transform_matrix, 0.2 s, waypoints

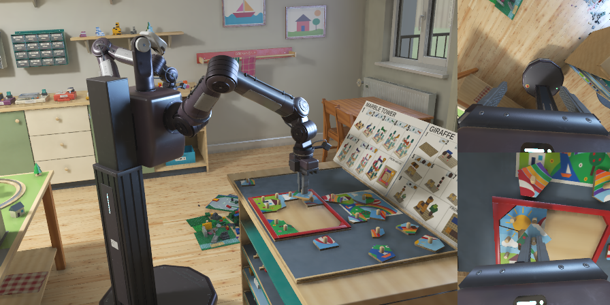R 232 -597 74, 0 0 -100, -39 -92 0, 11. L 283 138 205, 0 0 -100, 0 -100 0, 110. Base. Camera -908 -1329 667, 69 65 -32, 67 -74 -4
right matrix: 0.919 -0.393 0.003 0.232 -0.393 -0.919 0.002 -0.597 0.002 -0.003 -1.000 0.074; gripper: 0.011
left matrix: 1.000 0.000 -0.001 0.283 0.000 -1.000 0.000 0.138 -0.001 0.000 -1.000 0.205; gripper: 0.110
base: 0.000 0.000 0.000

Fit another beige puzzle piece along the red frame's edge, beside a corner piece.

right matrix: 0.989 -0.151 0.002 0.185 -0.151 -0.989 0.003 -0.629 0.001 -0.004 -1.000 0.075; gripper: 0.000
left matrix: 1.000 0.000 -0.001 0.283 0.000 -1.000 0.001 0.138 -0.001 -0.001 -1.000 0.205
